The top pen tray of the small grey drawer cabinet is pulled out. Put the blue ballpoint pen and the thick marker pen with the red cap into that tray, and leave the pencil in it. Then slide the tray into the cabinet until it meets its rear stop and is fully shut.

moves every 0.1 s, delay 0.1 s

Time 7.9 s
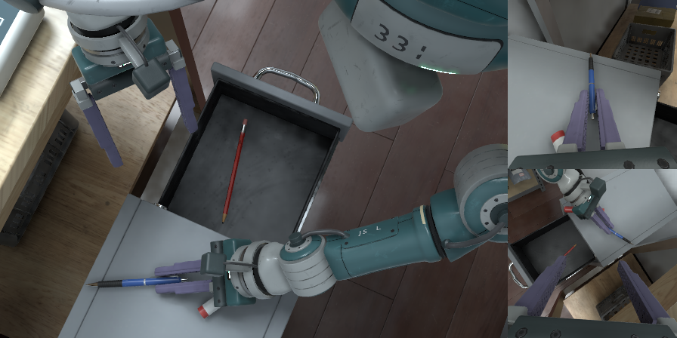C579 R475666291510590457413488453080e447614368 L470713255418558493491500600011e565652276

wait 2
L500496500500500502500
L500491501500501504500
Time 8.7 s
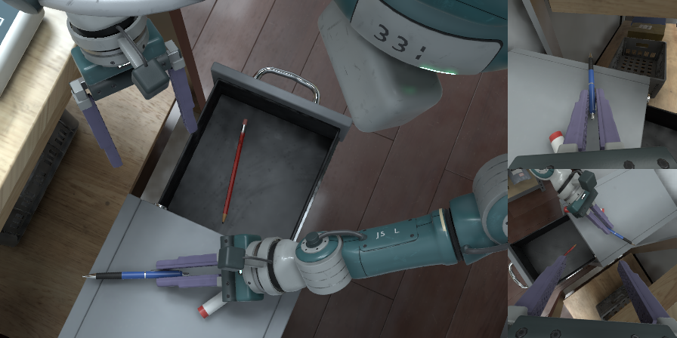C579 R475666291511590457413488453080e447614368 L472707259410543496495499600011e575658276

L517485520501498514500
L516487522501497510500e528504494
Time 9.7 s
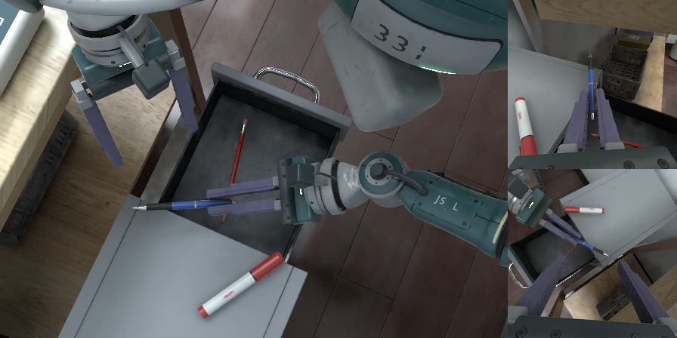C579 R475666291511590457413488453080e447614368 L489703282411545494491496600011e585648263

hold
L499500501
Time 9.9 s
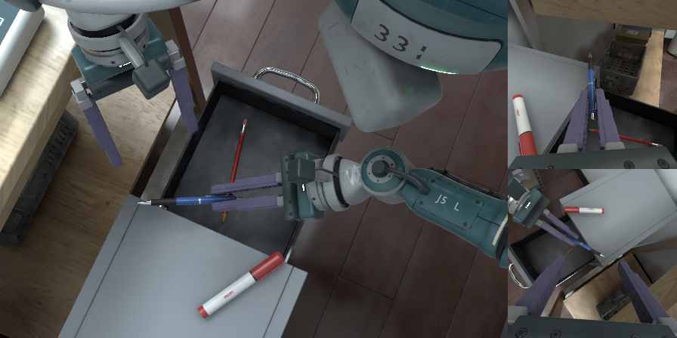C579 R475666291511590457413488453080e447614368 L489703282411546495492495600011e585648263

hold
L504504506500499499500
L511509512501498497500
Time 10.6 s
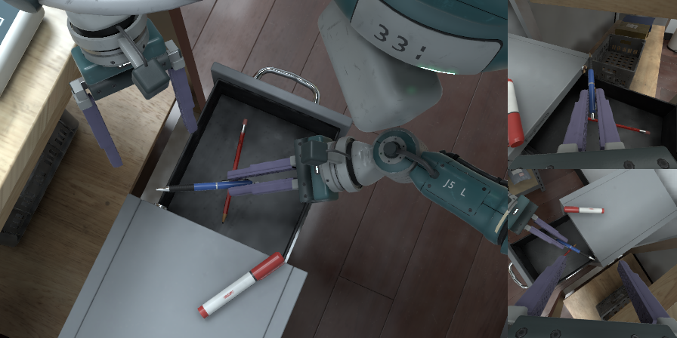C579 R475666291511590457413488453080e447614368 L499710291414551494490494599011e590653266

L533530506503494488500
L519526494502489486500
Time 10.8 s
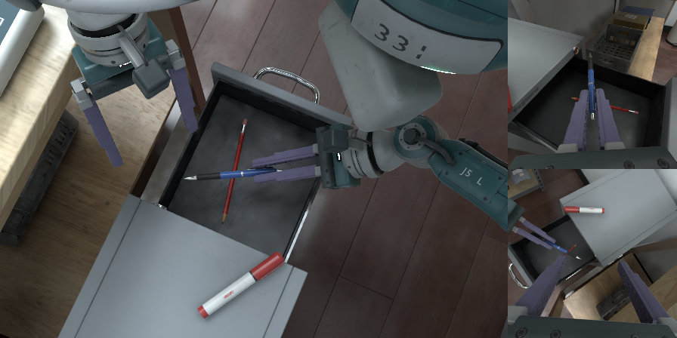C579 R475666291511590457413488453080e447614368 L507716295417556494487493599011e593655267

L506521484502486485500
L499519480501484485500
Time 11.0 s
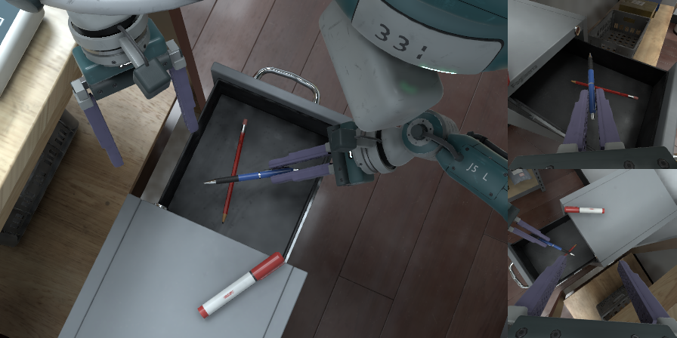C579 R475666291511590457413488453080e447614368 L510721293424564488479493597011e591655267

L495518477501484486500
L491518476501484487500
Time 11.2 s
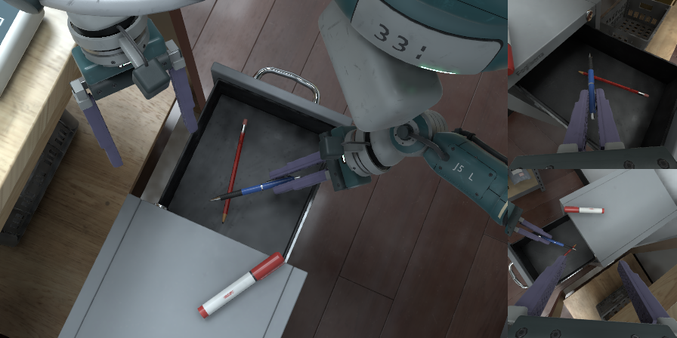C579 R475666291510590457413488453080e447614368 L510724289432571481468494595011e586655268

L486520475501485488500
L481523474501486489500
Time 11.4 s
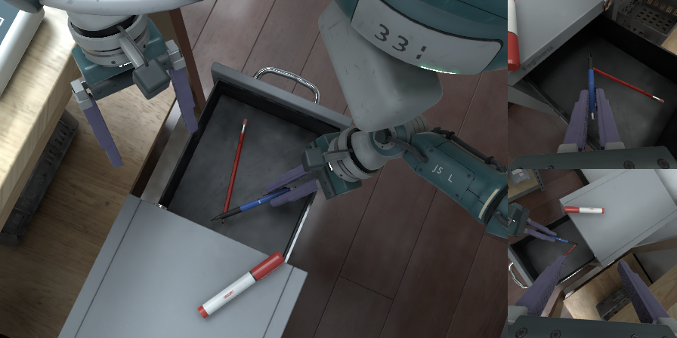C579 R475666291510590457413488453080e447614368 L508728284440577476458496591011e581655270

L481522479501491493500
L484519485500495496500
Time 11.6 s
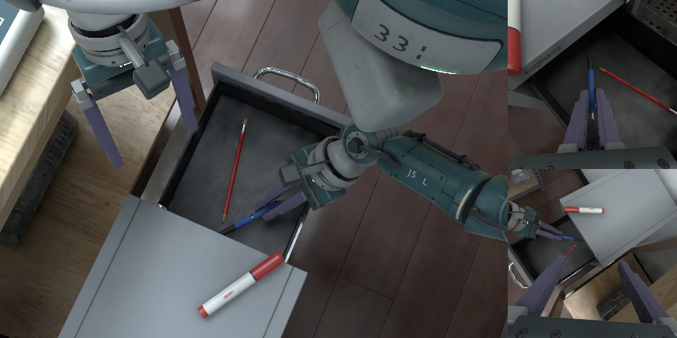C579 R475666291510590457413488453080e447614368 L504733279448581471450499587011e575656273

L489515491
L492512495
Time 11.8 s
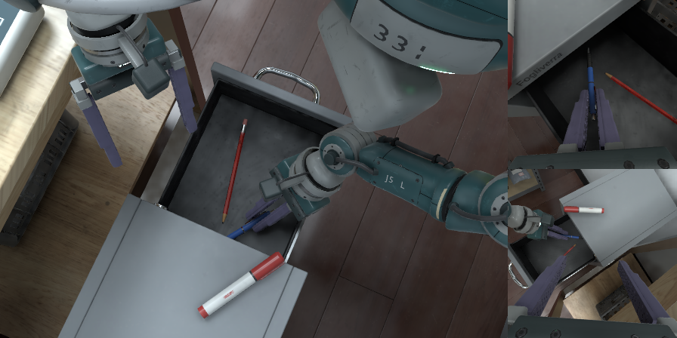C579 R475666291510590457413488453080e447614368 L501736277450581470448500586011e572656275

L494508497
L496504498500500500514
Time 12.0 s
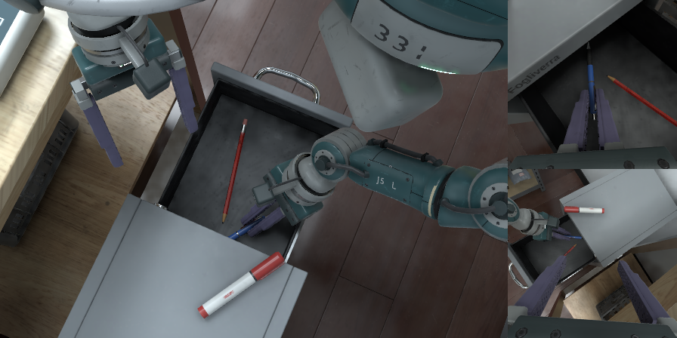C579 R475666291510590457413488453080e447614368 L500738276451582470448500585010e571657277

hold
hold
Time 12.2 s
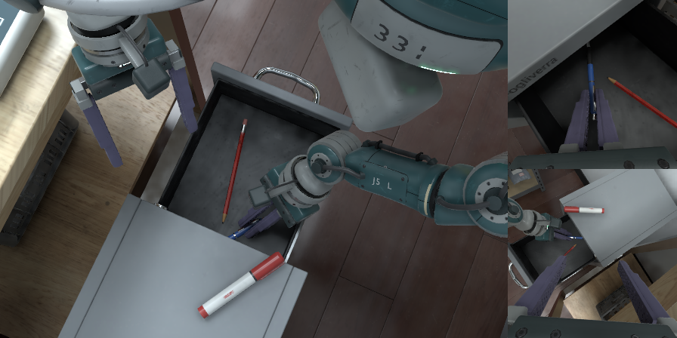C579 R475666291510590457413488453080e447614368 L499739276451582470448500585009e570657277

hold
hold
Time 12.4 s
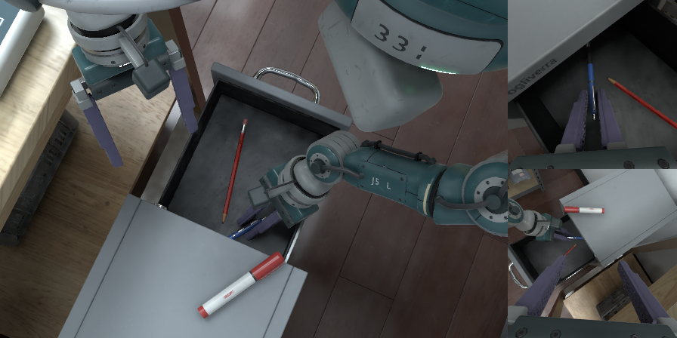C579 R475666291510590457413488453080e447614368 L499739276451582470448500585023e570657277

hold
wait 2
L501497500
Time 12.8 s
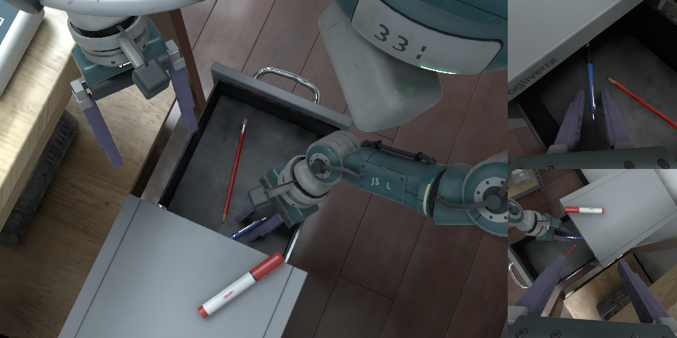C579 R475666291511590457413488453080e447614368 L499739276451582470448500585024e570657277

L503492502501501500500
L507481505502502501500
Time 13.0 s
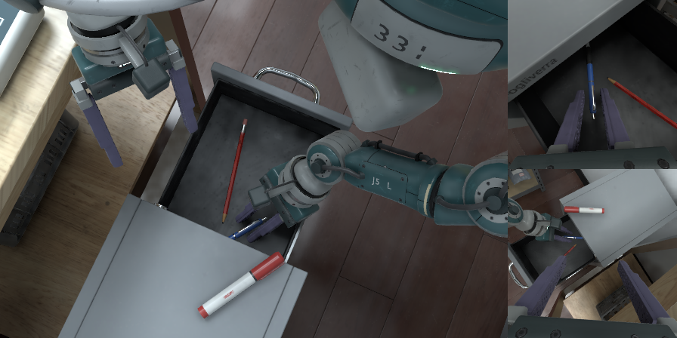C579 R475666291510590457413488453080e447614368 L499738276451582470448500586024e571657276

L512471509504504503500
L518467512508508505500
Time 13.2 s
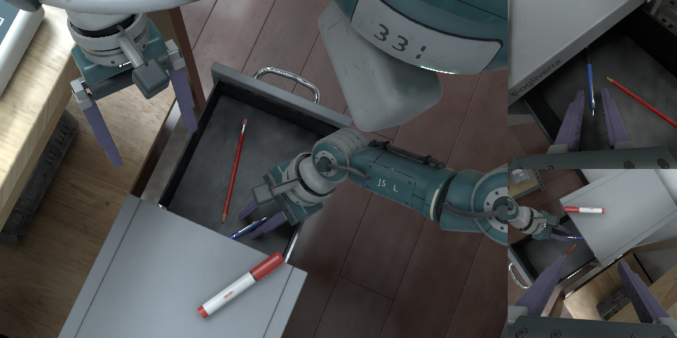C579 R475666291511590457413488453080e447614368 L501733278449582473450497587024e574654272

L521467514512511507500
L521467513514513509500
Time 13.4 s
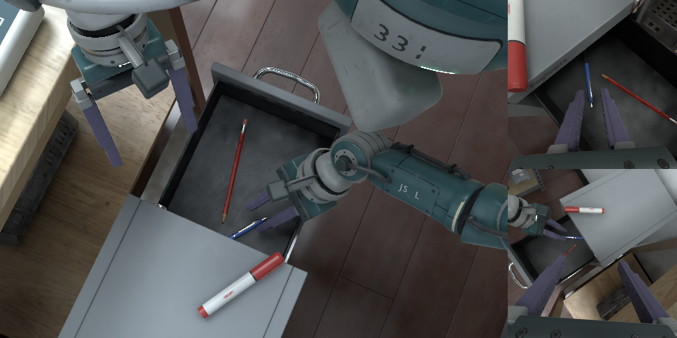C579 R475666291511590457413488453080e447615368 L505726280444581482456489589024e581651266

L519465510514513511526
L515461502512513513500
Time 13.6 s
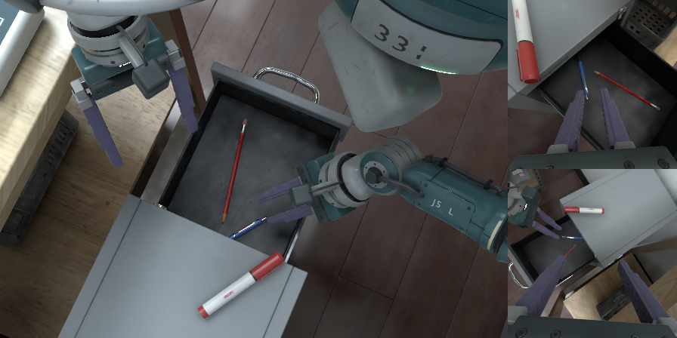C579 R475666291511590457413488453080e447615368 L509720282437578494465478591024e589647261

L510456493509511514500
L499457477501505513500
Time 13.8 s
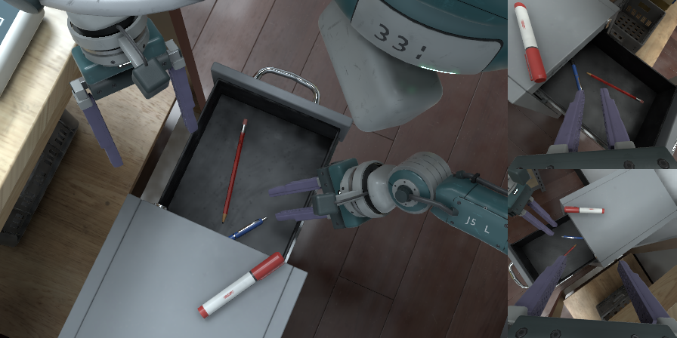C579 R475666291511590457413488453080e447615368 L511712281431572504474470592031e597641257

L488462464492499510500
L478473457486494507500
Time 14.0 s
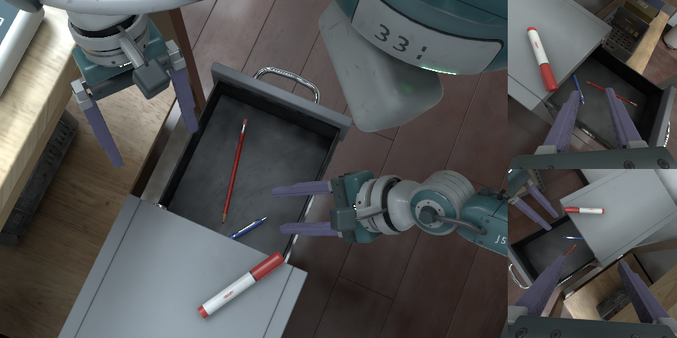C579 R475666291511590457413488453080e447614368 L510704275426567502476472593049e600638256

L474484456483491504500
L471496456482489502500
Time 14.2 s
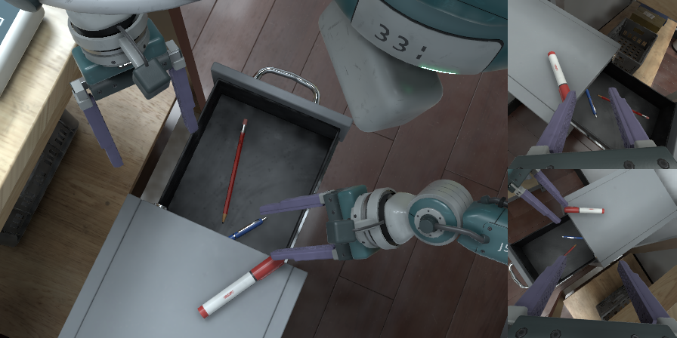C579 R475666291510590457413488453080e447614368 L505701266424564490472481594050e598637256

L470504458482490501500
L472512466486492500500
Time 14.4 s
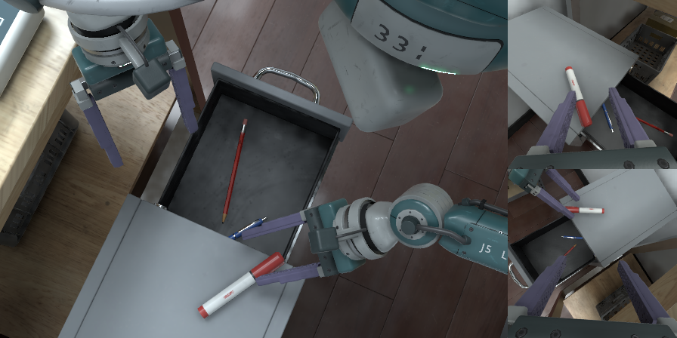C579 R475666291510590457413488453080e447614368 L499701258425562478466492594050e592639257

L478517476490495500500
L486516487495497500500
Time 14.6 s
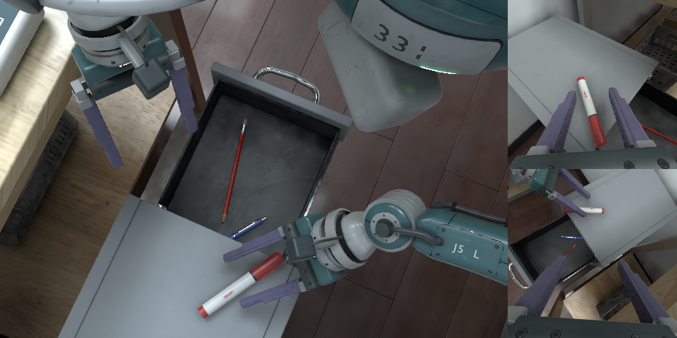C579 R475666291510590457413488453080e447614368 L495704253426560471462499593050e587642259

L493511495
L498506499
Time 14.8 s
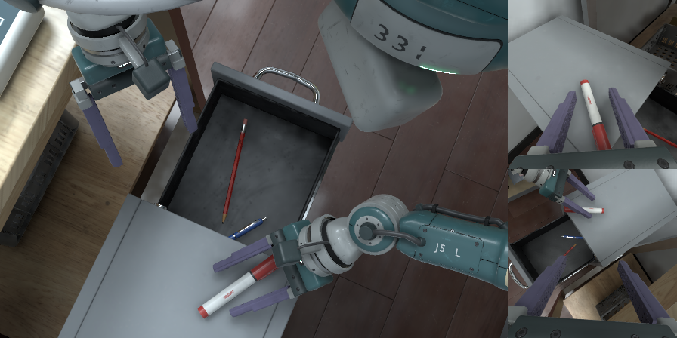C579 R475666291510590457413488453080e447614368 L493706252426560469461500592050e585644260

hold
hold
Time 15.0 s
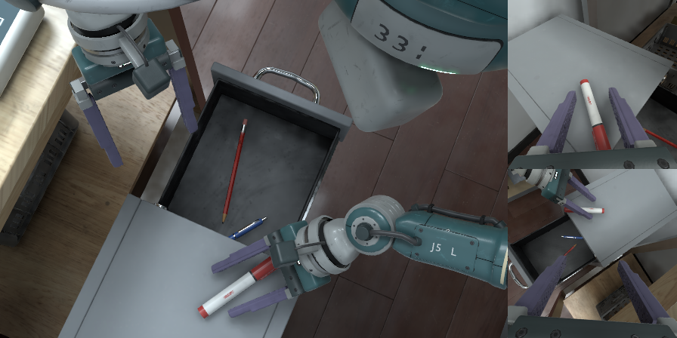C579 R475666291510590457413488453080e447614368 L493707251426560469461500592050e585644260

hold
L500503499
L500507498
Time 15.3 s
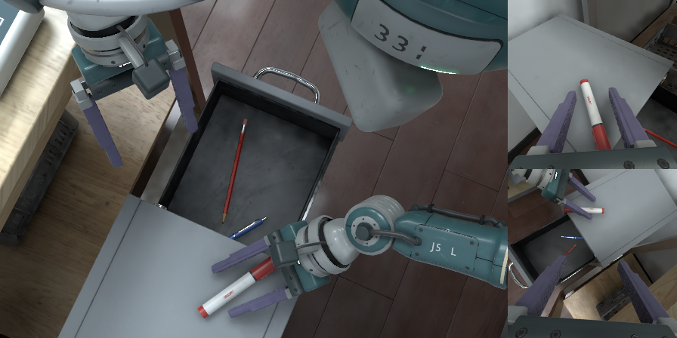C579 R475666291510590457413488453080e447614368 L493707251426560469461500592050e585644260

L500510498
L500512498
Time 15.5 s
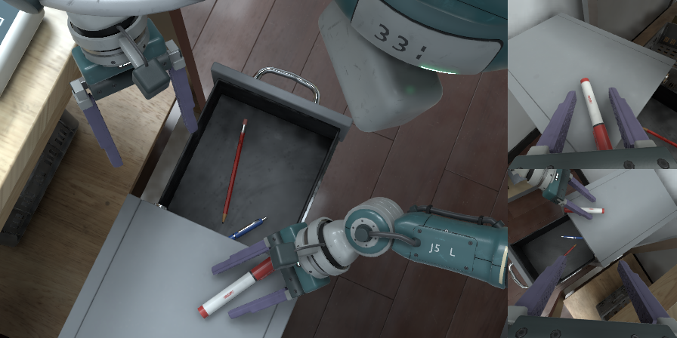C579 R475666291510590457413488453080e447614368 L493709251426560469461500592050e585645261

L500511499500500499500
L499509500
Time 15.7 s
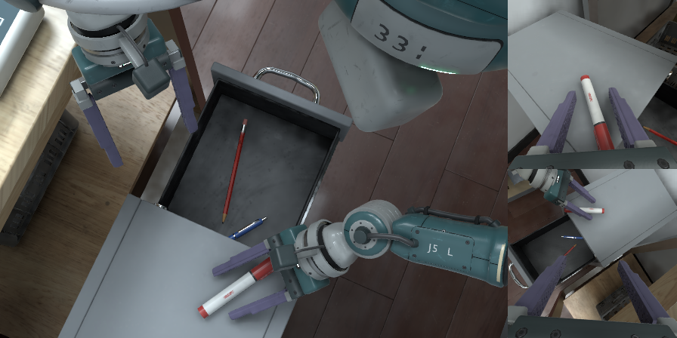C579 R475666291510590457413488453080e447614368 L493711251426560469461500592050e584647262

L500506500
hold
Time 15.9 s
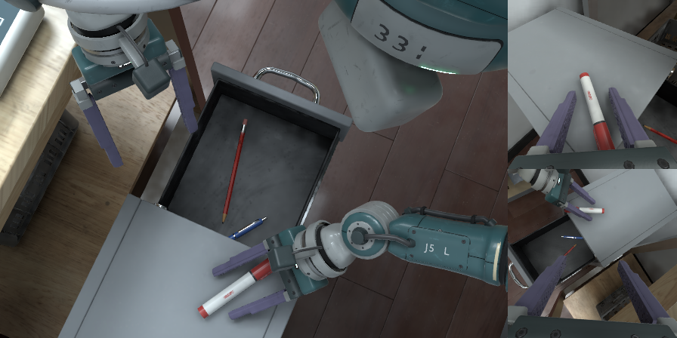C579 R475666291510590457413488453080e447614368 L493713251427561469461500592050e584647262

L500501499
hold
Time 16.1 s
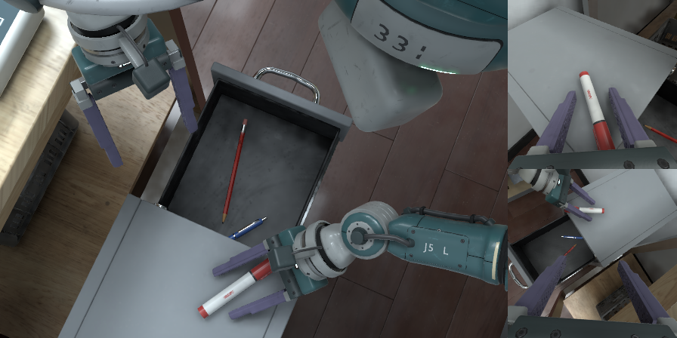C579 R475666291510590457413488453080e447614368 L493713251427561469461500592050e584647262

L500500500500500500460
L500500500500500500460
L500500500500500500460
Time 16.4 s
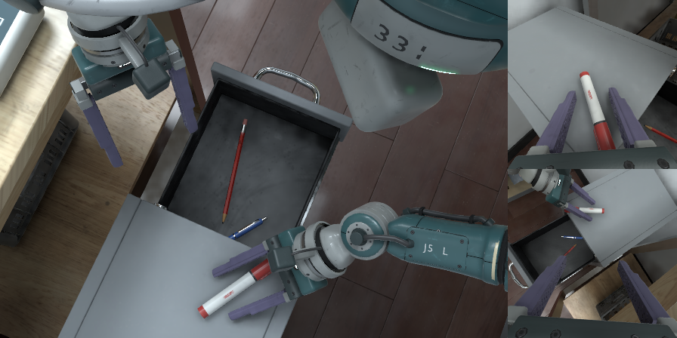C579 R475666291510590457413488453080e447614368 L493713251427561469461500592050e584647262

hold
hold
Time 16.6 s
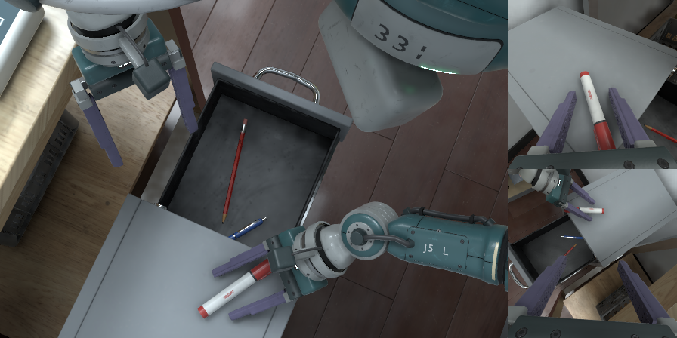C579 R475666291510590457413488453080e447614368 L493713250427561469461500592042e584647262

L500500500500500500460
L500500500500500500467
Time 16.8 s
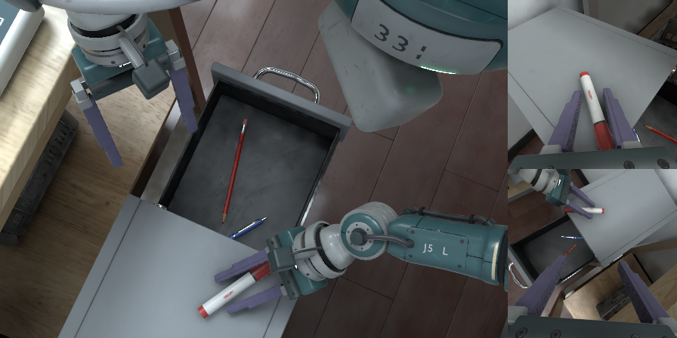C579 R475666291510590457413488453080e447614368 L493713250427561469461500592024e584647262

hold
hold
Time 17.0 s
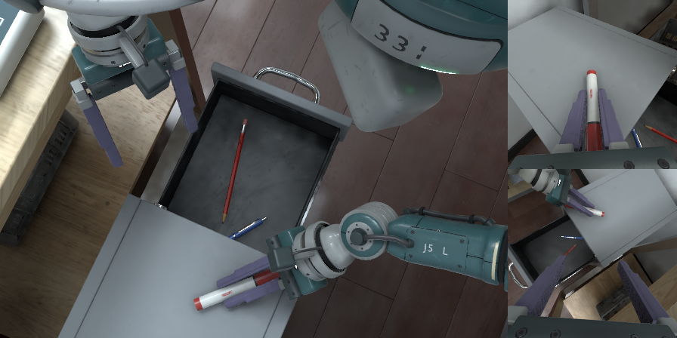C579 R475666291510590457413488453080e447614368 L493713250427561469461500592016e584647262

hold
L501497501
L502492501
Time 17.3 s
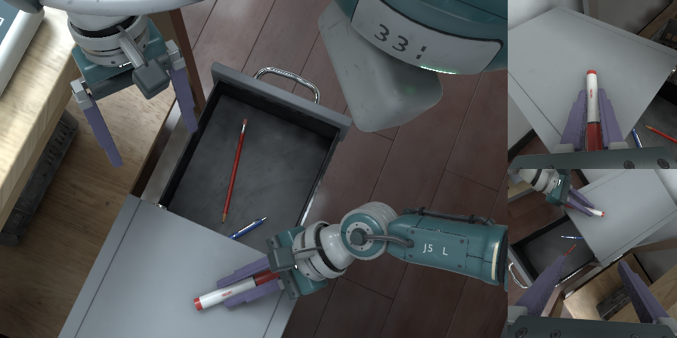C579 R475666291510590457413488453080e447614368 L493713250427561469461500592016e584647262

L504485502
L505477502
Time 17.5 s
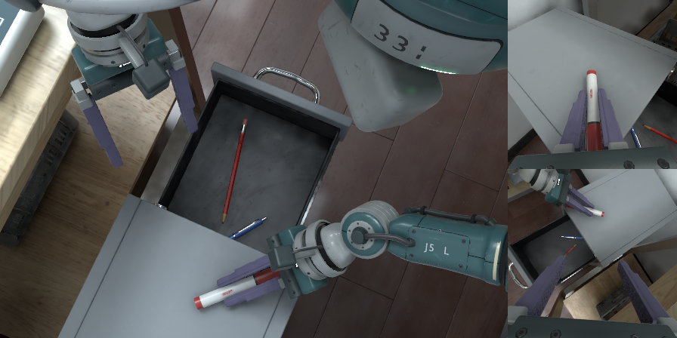C579 R475666291511590457413488453080e447614368 L493711251427560469461500592016e585646261

L505474503
L505476503
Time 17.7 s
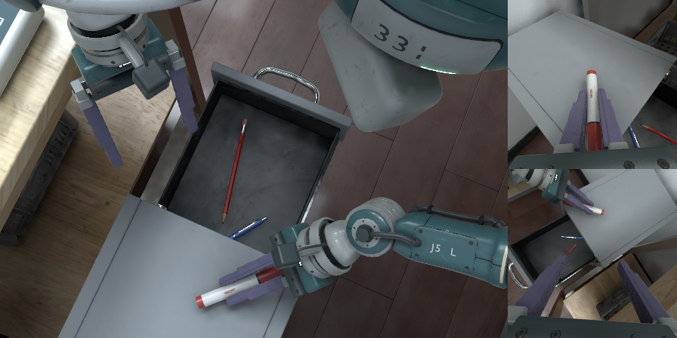C579 R475666291511590457413488453080e447614368 L494706251427561469461500592016e586642259

L504482503
hold
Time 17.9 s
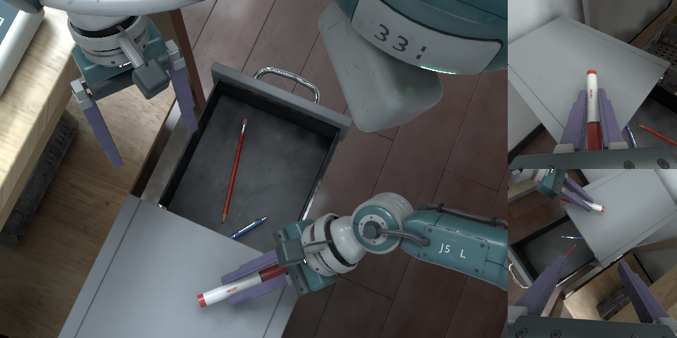C579 R475666291511590457413488453080e447614368 L495702252427561469461500592016e588640258

hold
hold
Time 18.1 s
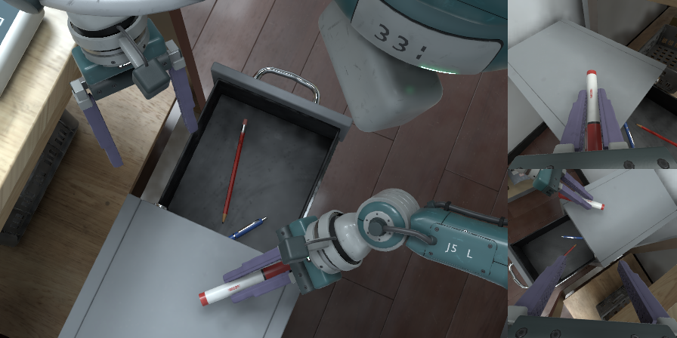C579 R475666291511590457413488453080e447614368 L496700252427561469461500592016e588640257

L499498509501500502500
L500498520501501504500
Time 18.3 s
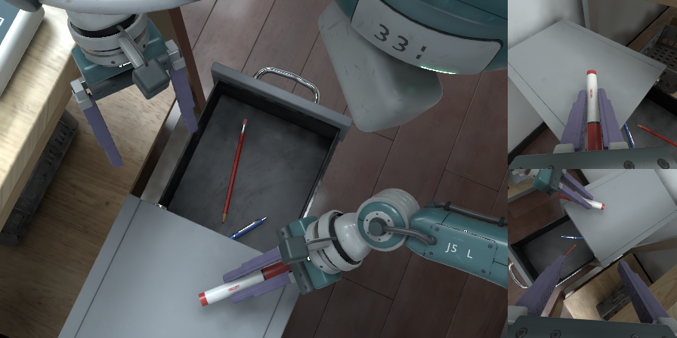C579 R475666291510590457413488453080e447614368 L495700253426560469461500592016e588640257

L500503538501506511500
L501509549501511518500
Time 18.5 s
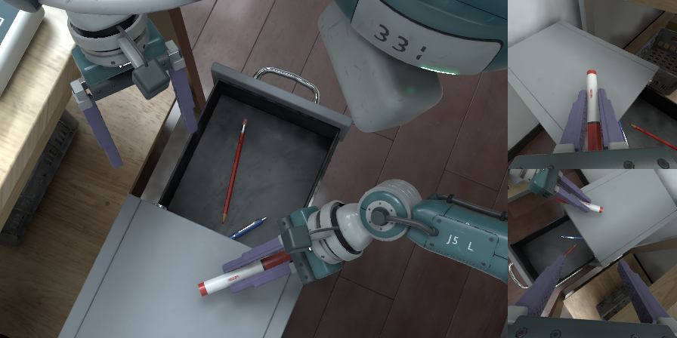C579 R475666291510590457413488453080e447614368 L495700259423556471463497593016e590644259

L503515553501513521500
L505518549501513519500
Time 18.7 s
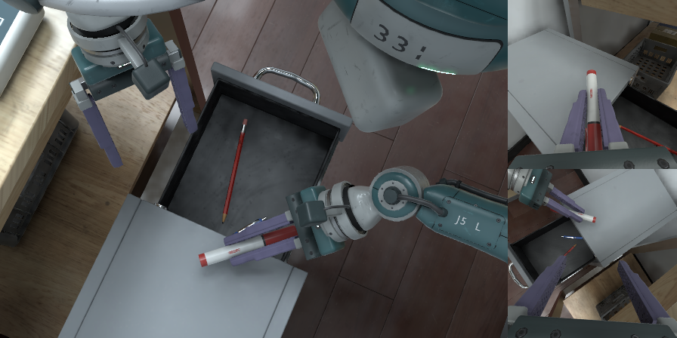C579 R475666291511590457413488453080e447614368 L495703269413545478472492596016e595653265

L508525546502509513500e525542546
L511534544503502503500e514533543
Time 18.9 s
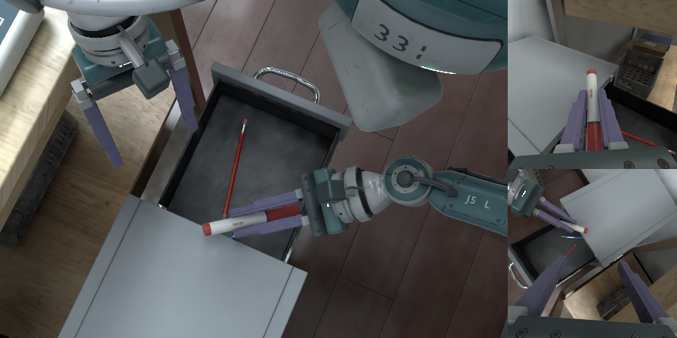C579 R475666291511590457413488453080e447614368 L497707278408536485480489597016e600661273

L512538538505493493500e500523533
L511534527506486484500
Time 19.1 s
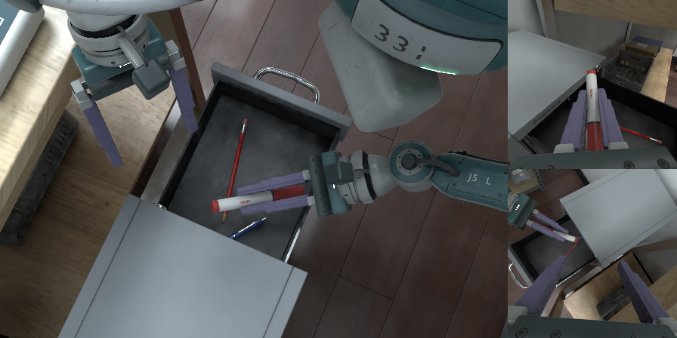C579 R475666291511590457413488453080e447614368 L499714286409539483476486596016e601666281

L510531515506482478500
L511528508505481475500
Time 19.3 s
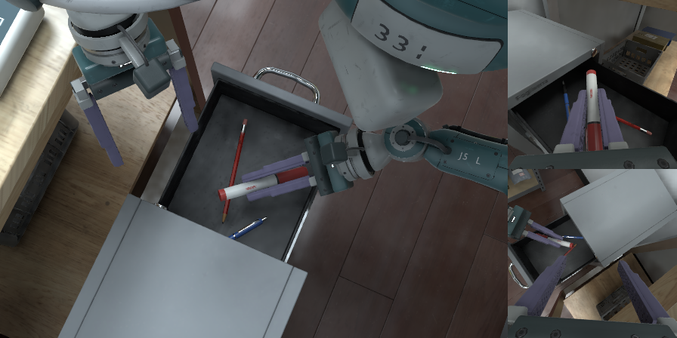C579 R475666291510590457413488453080e447614368 L501720289418551475463486592016e597668283

L510527505505481474500
L511526503505481474500
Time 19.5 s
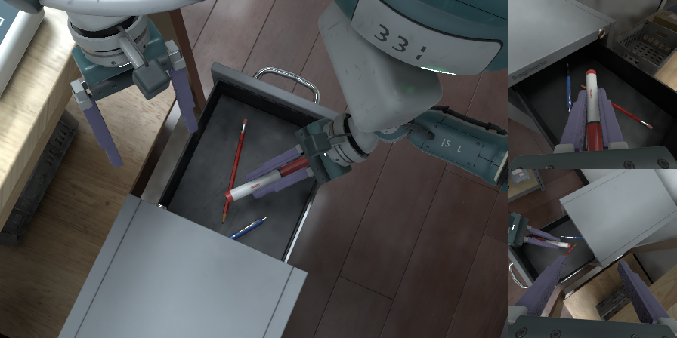C579 R475666291510590457413488453080e447614368 L503725290431565468450490586016e592669286

L509525501505483477500
L507526500503487484500
